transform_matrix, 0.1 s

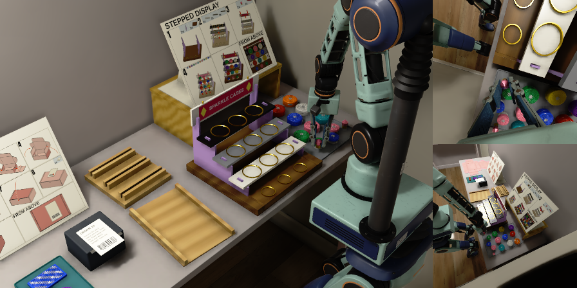R 324 -187 67, 0 0 -100, 84 54 0, 20. Base. Camera -510 1113 1206, 56 -56 -61, -71 -70 -1
matrix: -0.540 0.842 0.001 0.324 0.842 0.540 -0.003 -0.187 -0.003 -0.001 -1.000 0.067; gripper: 0.020
base: 0.000 0.000 0.000

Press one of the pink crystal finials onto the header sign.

matrix: -0.558 0.830 -0.001 0.333 0.830 0.558 0.000 -0.176 0.000 -0.001 -1.000 0.108; gripper: 0.010
